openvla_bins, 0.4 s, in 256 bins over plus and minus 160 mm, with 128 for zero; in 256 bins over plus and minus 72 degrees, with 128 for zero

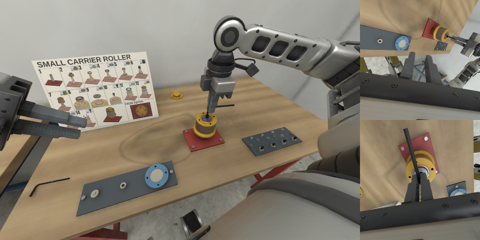R 106 -41 412, 0 72 70, 15 69 -71, 5. L -210 16 242, 63 28 72, 63 -73 -27, 22. Base. Camera 420, 0 -71 -70

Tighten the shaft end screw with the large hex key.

126 124 129 128 86 87 0 128 128 128 128 128 128 50 128 128 128
